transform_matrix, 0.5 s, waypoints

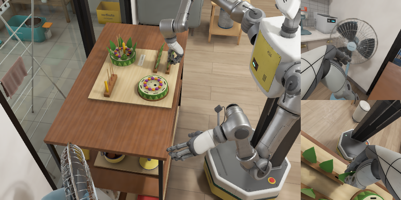R 500 -312 103, 37 -12 -92, -86 33 -39, 2, tips 17 42 135, 26 61 136, 7 60 136, -10 43 70. L 600 340 229, 50 -53 -68, -78 -62 -9, 104, tips 9 10 133, 25 -112 135, 7 -113 135, -11 -113 131. Camera 793 961 1155, -9 -68 -73, -99 16 -3
right matrix: -0.352 -0.858 0.375 0.500 -0.936 0.332 -0.119 -0.312 -0.022 -0.393 -0.919 0.103; gripper: 0.002; thumb: 0.017 0.042 0.135; index: 0.026 0.061 0.136; middle: 0.007 0.060 0.136; ring: -0.010 0.043 0.070
left matrix: 0.373 -0.780 0.503 0.600 -0.576 -0.619 -0.534 0.340 0.728 -0.090 -0.680 0.229; gripper: 0.104; thumb: 0.009 0.010 0.133; index: 0.025 -0.112 0.135; middle: 0.007 -0.113 0.135; ring: -0.011 -0.113 0.131

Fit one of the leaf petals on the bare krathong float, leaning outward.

right matrix: -0.614 -0.731 0.298 0.552 -0.789 0.573 -0.222 -0.168 -0.008 -0.372 -0.928 0.143; gripper: 0.000; thumb: 0.018 0.045 0.134; index: 0.026 0.060 0.135; middle: 0.007 0.058 0.135
left matrix: 0.373 -0.780 0.502 0.600 -0.576 -0.619 -0.534 0.341 0.727 -0.090 -0.680 0.228
